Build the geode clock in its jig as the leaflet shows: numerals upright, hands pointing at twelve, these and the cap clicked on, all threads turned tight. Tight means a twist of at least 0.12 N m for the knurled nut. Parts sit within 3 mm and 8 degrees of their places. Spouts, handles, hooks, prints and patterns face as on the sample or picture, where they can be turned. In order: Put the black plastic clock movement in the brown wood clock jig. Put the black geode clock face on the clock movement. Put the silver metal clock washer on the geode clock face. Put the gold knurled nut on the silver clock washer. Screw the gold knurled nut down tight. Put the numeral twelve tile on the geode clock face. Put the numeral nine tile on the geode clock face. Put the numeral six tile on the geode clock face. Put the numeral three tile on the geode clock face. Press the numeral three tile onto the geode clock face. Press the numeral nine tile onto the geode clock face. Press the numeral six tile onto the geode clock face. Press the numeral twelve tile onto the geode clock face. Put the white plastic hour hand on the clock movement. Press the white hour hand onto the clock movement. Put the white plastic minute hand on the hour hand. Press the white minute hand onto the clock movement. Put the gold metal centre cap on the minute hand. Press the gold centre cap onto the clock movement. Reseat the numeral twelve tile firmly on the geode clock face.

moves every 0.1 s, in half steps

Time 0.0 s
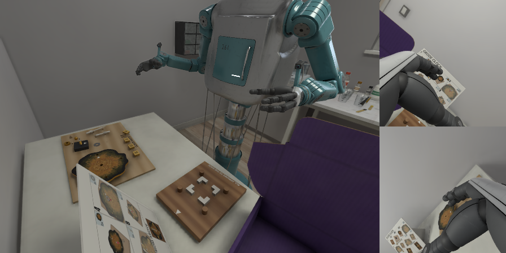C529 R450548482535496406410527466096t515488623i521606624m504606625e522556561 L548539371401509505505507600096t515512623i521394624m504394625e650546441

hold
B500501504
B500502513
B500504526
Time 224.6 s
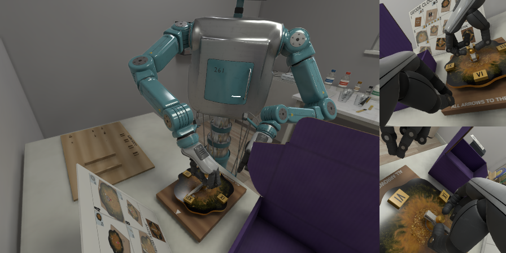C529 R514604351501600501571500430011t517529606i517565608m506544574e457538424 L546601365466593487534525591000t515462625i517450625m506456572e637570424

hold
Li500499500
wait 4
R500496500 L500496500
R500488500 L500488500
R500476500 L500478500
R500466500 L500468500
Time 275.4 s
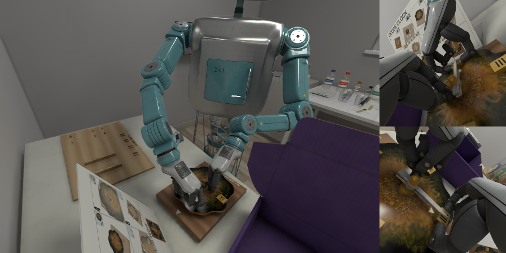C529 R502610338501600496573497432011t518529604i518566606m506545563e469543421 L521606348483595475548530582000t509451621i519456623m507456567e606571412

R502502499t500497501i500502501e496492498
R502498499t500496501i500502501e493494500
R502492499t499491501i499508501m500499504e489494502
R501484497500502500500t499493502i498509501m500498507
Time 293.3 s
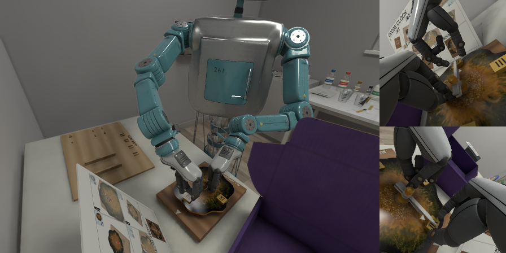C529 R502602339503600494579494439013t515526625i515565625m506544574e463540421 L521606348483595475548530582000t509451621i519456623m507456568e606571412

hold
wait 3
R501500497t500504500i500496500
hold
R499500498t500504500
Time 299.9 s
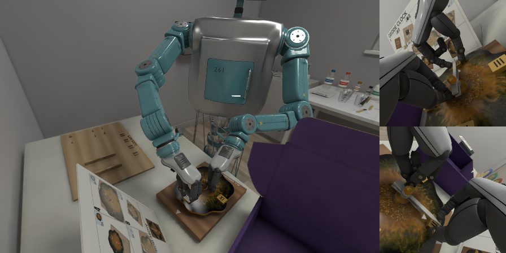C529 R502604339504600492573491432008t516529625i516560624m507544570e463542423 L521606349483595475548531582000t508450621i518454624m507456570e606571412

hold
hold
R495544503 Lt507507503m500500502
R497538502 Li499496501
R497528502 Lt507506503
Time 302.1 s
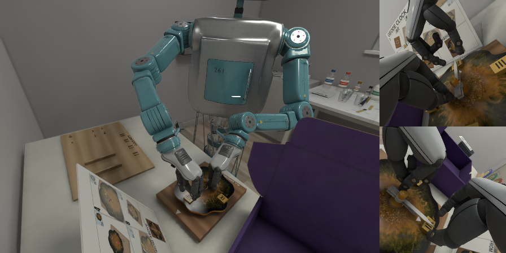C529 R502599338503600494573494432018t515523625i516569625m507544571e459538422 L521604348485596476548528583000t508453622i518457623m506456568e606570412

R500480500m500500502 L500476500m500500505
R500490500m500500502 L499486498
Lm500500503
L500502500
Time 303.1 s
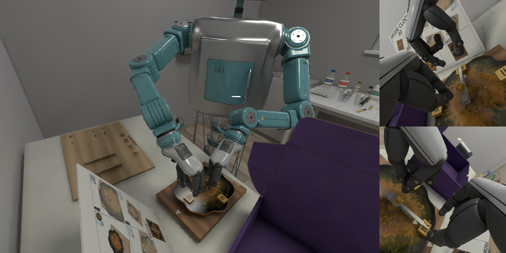C529 R503596339503600494573494432018t515524625i515570625m507543574e458537422 L521601348485596476548528583000t508454622i519455624m506456574e606569411

L500502500t505504502i501495502
Lt505503501
Lt504504501m500500499
Li500494502
Lt504503501i501495502
Li501495502m500500499
R500500500 Lt503502501i501496502m500500498
Lm500500497
Lm500500497
L500500500t503503501i501495502
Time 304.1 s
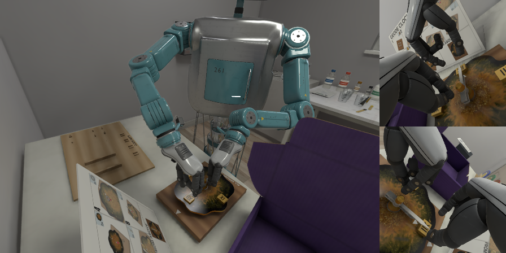C529 R503596339503600494573494432018t515524625i515570625m507543574e458537422 L521601348485596476548528583000t509454621i520455624m506456570e606569411

L500496500t503508501i501491503m500500501
L500492500t502514501i500485503m500500504
L500490500t502514501i499483502
L500488500t501509501i498488501m500500503
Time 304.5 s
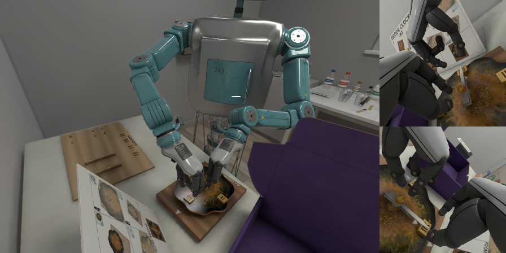C529 R503596339503600494573494432018t515524625i515570625m507543574e458537422 L521599348485596476548528583004t512467622i520440628m506456573e606569410

L500490500i498493499
L500494500t501501501i498499499
Lt501500501i498501499
Lt502499501
Li499501499
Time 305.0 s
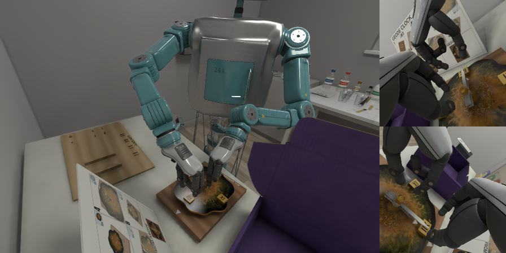C529 R503596339503600494573494432018t515524625i515570625m507543574e458537422 L521598348485596476548528583007t513469624i517438626m506456574e606569410

Li499501499
L503496501502502499500t501500500i499499500
L509490503503504498500t501500500i498499500
L518484510507508496500
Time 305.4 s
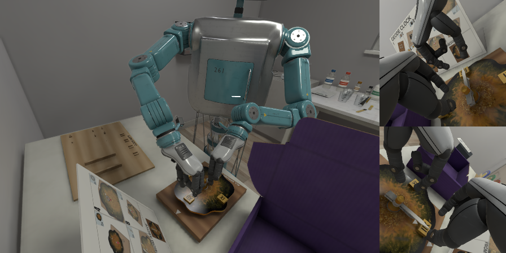C529 R503596339503600494573494432018t515524625i515570625m507543574e458537422 L522596349485597478550526582007t514469624i516437626m506456574e607568409

L531482518510514493500i499500500
L545486526514522489500
L558498534516530485500
L560512537518530484500
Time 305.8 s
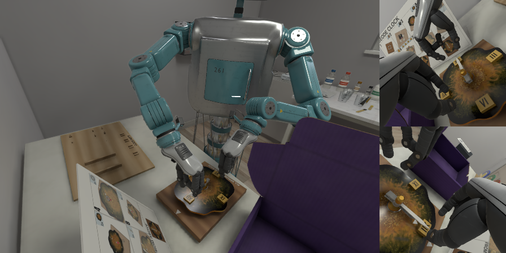C529 R503596339503600494573494432018t515524625i515570625m507543574e458537422 L532595356491599490566513574007t515469624i515437626m507456574e617565406

L553526535518528484500
L542534528515522486500
L531538518508514490500
L519540511506508494500
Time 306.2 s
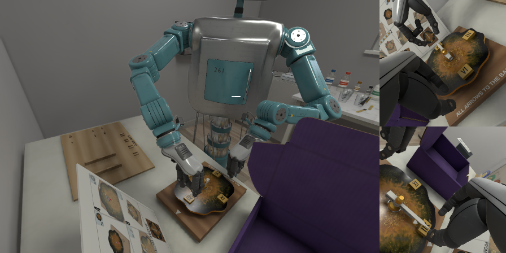C529 R503596339503600494573494432018t515524625i515570625m507543574e458537422 L541602361500600499576501565007t515469624i515437626m507456574e625562406

L508538505503504498500
L501530502
L498518501
L497510499e501498497
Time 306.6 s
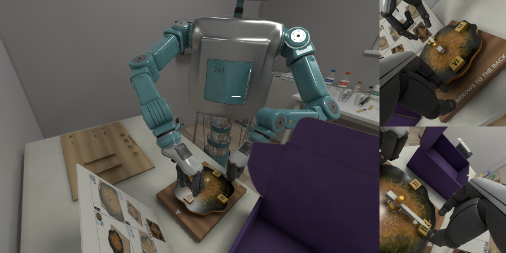C529 R503596339503600494573494432018t515524625i515570625m507543574e458537422 L541607362500600500577500564007t515469624i515437626m507456574e626564408

L496504498
L497502495
L497500495
L500500496i500499500
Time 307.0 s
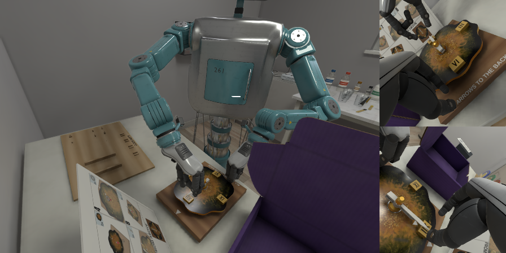C529 R503596339503600494573494432018t515524625i515570625m507543574e458537422 L541608361500600500577500564006t515469624i515439625m507456574e625563407

hold
L502500496
L501500497i499497500
hold
Li499496501
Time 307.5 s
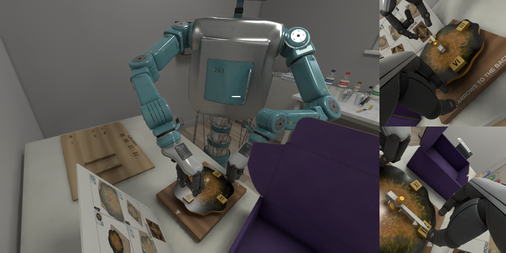C529 R503596339503600494573494432018t515524625i515570625m507543574e458537422 L541608361500600500577500564006t515469624i515439625m507456574e625563407

hold
hold
Li499495501
L501500497
hold
Li499495501
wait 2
L499494498i499494501
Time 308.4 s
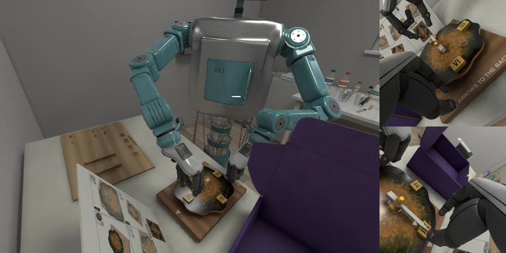C529 R503596339503600494573494432018t515524625i515570625m507543574e458537422 L541608360500600500577500564006t515469624i515439625m507456574e625563407

L500488500
L503480501
L504474502
L502478503i500502500
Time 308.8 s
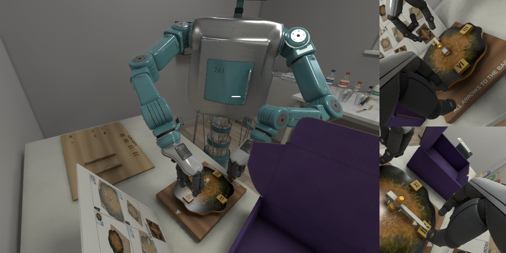C529 R503596339503600494573494432018t515524625i515570625m507543574e458537422 L542604361500600500577500564009t515469624i515434626m507456574e626562406

L502484503i500504499
hold
Li500502499
L502500499i500501500
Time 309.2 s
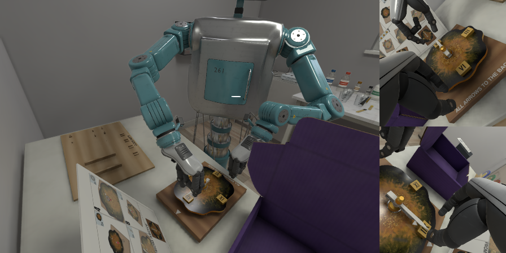C529 R503596339503600494573494432018t515524625i515570625m507543574e458537422 L542602361500600500577500564007t515469624i515437625m507456574e627561406

hold
hold
hold
R497496502502502499500t500495500i500505500 L500492500t501506500i500494500
R494492506502506499500t500489500i500511500 L498484501t501512500i500488500
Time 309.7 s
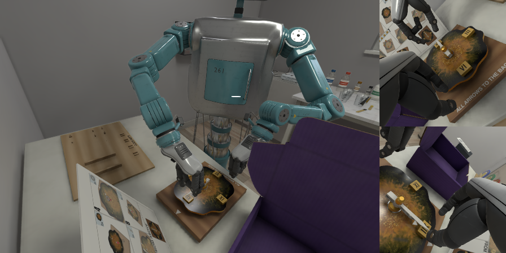C529 R502596339503600495573494431021t515522625i515573625m507543574e458537422 L542601361500600500577500564011t515471624i515435625m507456574e627561406

R488484510503514498500t500484500i500515500 L499474503t500517500i500483500
R482480516505520497500i500512500 L499470506499496503500t500518500i500482500
R475474524507526496500 L495474510500490507500t500514500i500486500
R469470530510532493500 L492482517501484513500
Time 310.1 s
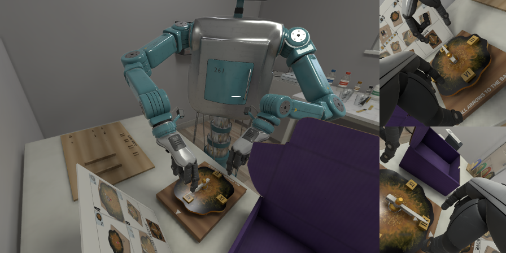C529 R498591343505600498560495420042t515508625i515586625m507543574e450534426 L541595363496600500573503568040t515491624i515415626m507456574e627560405

R463468536511538491500e443470530 L495488522501476521500
R460470538511542491500e445474536 L501496523499468524500
R462468537510542489500 L510500515497464528500
R467470533508538490500 L519502507497462528500
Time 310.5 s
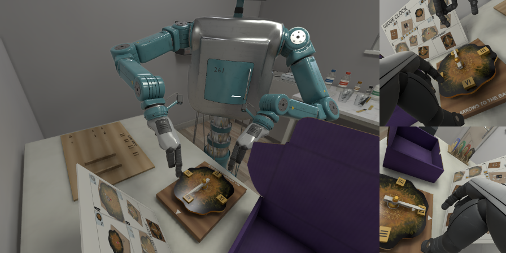C529 R490584351512599502534498406043t515507625i515587625m507543574e438529433 L541594366478597496554516583043t515493624i515413626m507456574e631566414

R472476527507530493500 L523502499495466525500
R479482519506524494500 L524502494495474518500
R486488511504516495500 L520502494496482512500
R491494508502508496500 L513502494497490507500
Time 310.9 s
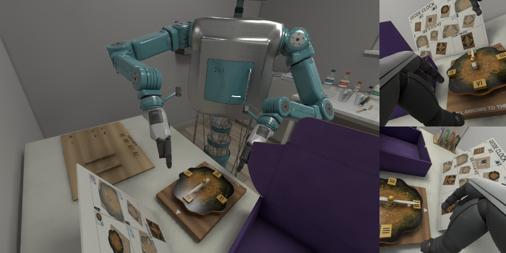C529 R486580355517599503519500402043t515507625i515587625m507543574e433528438 L546594365467594488536524590043t515493624i515413626m507456574e635571423

L506502498498496504500
R498500501500502500500 L502500499
hold
hold
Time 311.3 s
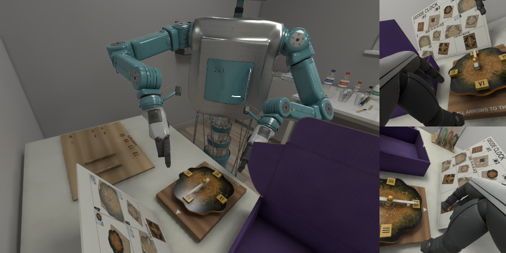C529 R486580356517599503518500402043t515507625i515587625m507543574e433528439 L546594365466593487535525590043t515493624i515413626m507456574e636571425

hold
hold
hold
hold
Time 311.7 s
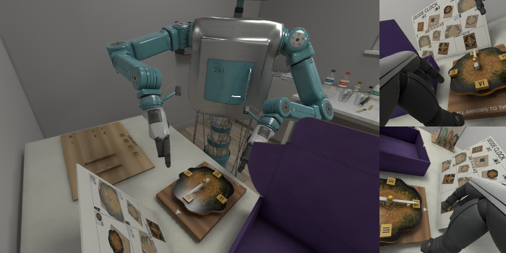C529 R486580356517599503518500402043t515507625i515587625m507543574e433528439 L546594365466593487535525590043t515493624i515413626m507456574e635571425

hold
hold
hold
hold
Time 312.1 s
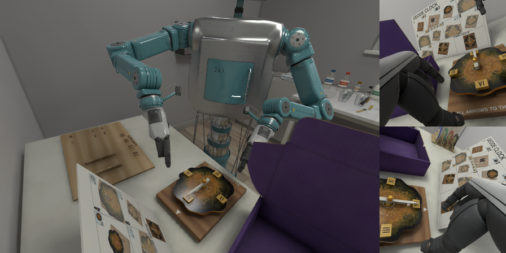C529 R486580356517599503518500402043t515507625i515587625m507543574e433528439 L546594365466593487535525590043t515493624i515413626m507456574e635571425

done
